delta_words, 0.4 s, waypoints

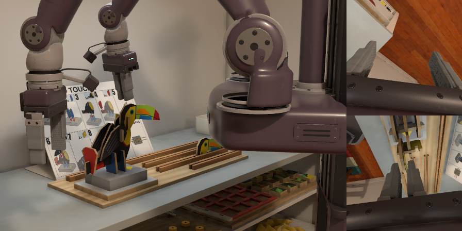R -134 209 1386, 13 98 14, -73 -1 69, 15. L -242 250 937, 0 100 0, -15 0 -99, 94. Base. Camera 1267, 0 19 98, 100 0 0

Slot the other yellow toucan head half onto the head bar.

R right 36 up 18 away 54 tipnear 2 tipleft 1 open 3 L right 0 tipaway 0 B500500500
